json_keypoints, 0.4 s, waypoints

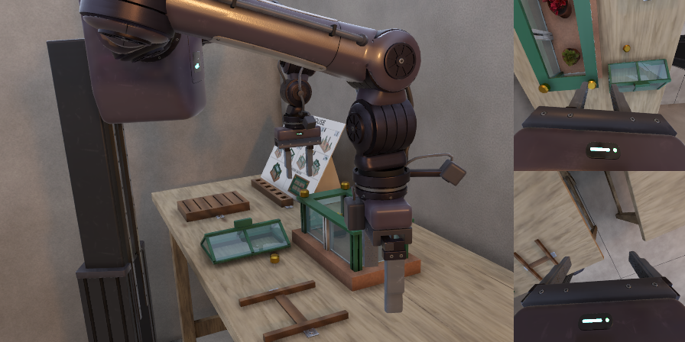R 427 -440 1073, 0 0 -100, 4 -100 0, 110. L 343 174 1050, 0 0 -100, -97 -23 0, 42. Base. Camera 308 -1023 1391, -6 96 -27, 100 4 -7
{"right": {"points": [426.7, -440.5, 1192.6, 424.4, -375.1, 1072.8, 430.1, -504.9, 1072.3]}, "left": {"points": [342.8, 173.8, 1170.3, 312.7, 166.5, 1050.3, 373.0, 180.9, 1050.3]}, "base": [0.0, 0.0, 0.000]}

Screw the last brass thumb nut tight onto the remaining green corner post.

{"right": {"points": [426.4, -440.2, 1192.5, 424.2, -374.9, 1072.7, 429.8, -504.8, 1072.3]}, "left": {"points": [303.6, 142.2, 1146.5, 281.8, 120.1, 1026.5, 325.0, 164.6, 1026.5]}, "base": [0.1, -0.1, 0.000]}
